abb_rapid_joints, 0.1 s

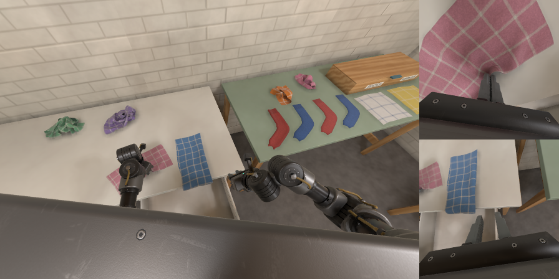R joints 23 26 -57 126 -74 -70 112, 368 -75 946, 44 33 -83, 52 -85 -6, 27. L joints -2 2 12 99 19 -97 -44, 380 364 819, 0 0 -100, -25 -97 0, 2. Torso joints 915. Base. Head 6 57. Camera 120 7 1597, 54 5 -84, 10 -99 0
T_ROB_R: MoveAbsJ [23.2,26.0,-56.6,126.2,-73.6,-70.2,111.6], vmax, fine, tool0;
T_ROB_R: g_MoveTo 26.9;
T_ROB_L: MoveAbsJ [-2.4,1.8,11.8,98.7,18.5,-97.3,-44.3], vmax, fine, tool0;
T_ROB_L: g_MoveTo 1.8;
Set_torso [915.1];
Set_base [0.0,0.0,0.0];
Set_head [5.7,57.2];

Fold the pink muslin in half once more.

T_ROB_L: MoveAbsJ [-1.4,2.2,10.3,97.5,20.5,-97.2,-39.9], vmax, fine, tool0;
T_ROB_L: g_MoveTo 0.0;
Set_head [5.8,57.3];
